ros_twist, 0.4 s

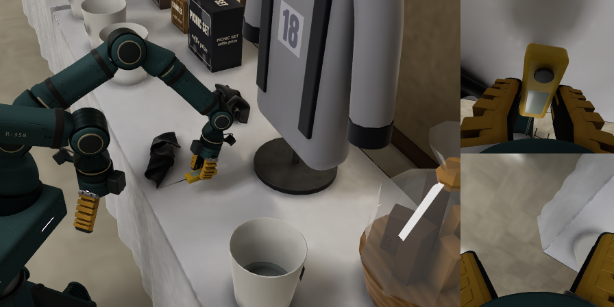R 462 -45 406, 0 0 -100, 0 100 0, 87. L 465 481 80, -21 -25 -94, 76 -65 0, 31. Camera 957 -720 1219, -24 73 -64, 94 34 3

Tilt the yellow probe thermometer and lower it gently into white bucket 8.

right_twist: {linear: {x: 0.000, y: 0.000, z: 0.000}, angular: {x: 0.00, y: 0.00, z: 0.00}}
right_gripper: {position: 0.087}
left_twist: {linear: {x: 0.070, y: -0.069, z: 0.218}, angular: {x: -0.01, y: 0.01, z: -0.08}}
left_gripper: {position: 0.023}
